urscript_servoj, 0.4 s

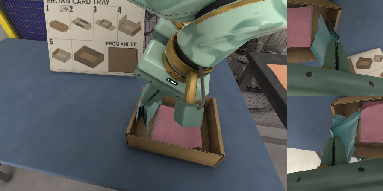R joints 129 13 -94 77 -79 88 36, 564 51 158, -14 44 -89, -3 -90 -44, 3. L joints 152 5 -107 105 -103 117 -135, 468 52 155, 20 42 -88, 4 90 44, 3. Torso joints 123. Base. Head 12 44. Camera 255 17 374, 70 15 -70, 21 -98 0
servoj([2.2592, 0.2322, -1.6490, 1.3492, -1.3762, 1.5422, 0.6251]) # right
rq_move(249) # right
servoj([2.6567, 0.0843, -1.8741, 1.8332, -1.8006, 2.0387, -2.3642]) # left
rq_move(248) # left
set_torso([0.123])
set_base([0.000, 0.000, 0.0000])
set_head([0.2107, 0.7691])

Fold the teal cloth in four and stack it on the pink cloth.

servoj([2.2194, 0.2854, -1.6523, 1.4065, -1.3834, 1.4990, 0.6311]) # right
rq_move(255) # right
servoj([2.6194, 0.0220, -1.8884, 1.8054, -1.8122, 2.0275, -2.3284]) # left
rq_move(255) # left
